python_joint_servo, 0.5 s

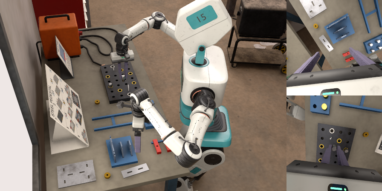R joints 108 37 -100 94 -75 90 -54, 480 -173 118, -1 1 -100, 94 33 -1, 23. L joints 105 78 -78 120 107 -111 46, 337 355 178, 0 0 -100, 0 -100 0, 128. Torso joints 311. Base. Camera 258 1327 1308, 5 -75 -66, -100 -8 2
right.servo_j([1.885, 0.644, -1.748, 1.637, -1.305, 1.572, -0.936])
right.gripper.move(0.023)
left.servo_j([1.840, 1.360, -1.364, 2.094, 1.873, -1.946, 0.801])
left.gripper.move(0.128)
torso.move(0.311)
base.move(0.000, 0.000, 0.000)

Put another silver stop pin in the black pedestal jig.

right.servo_j([1.823, 0.598, -1.754, 1.193, -1.367, 1.611, -1.326])
right.gripper.move(0.010)
left.servo_j([1.840, 1.359, -1.364, 2.093, 1.873, -1.946, 0.801])
